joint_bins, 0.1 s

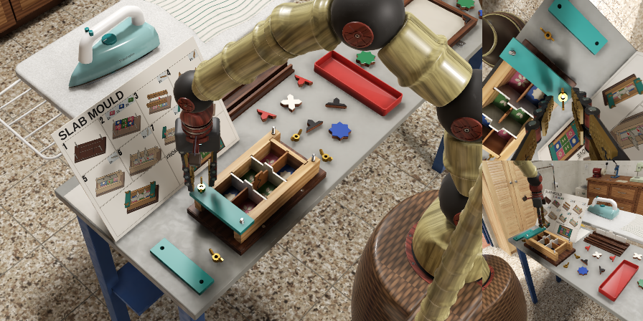R joints -21 15 31 93 1 41 66, 550 201 970, 0 1 -100, 71 70 0, 32. Torso joints 262. Base. Camera -156 816 2207, 43 -45 -78, -73 -69 0

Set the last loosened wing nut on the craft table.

128 130 129 128 128 126 128 62 128 128 128 128
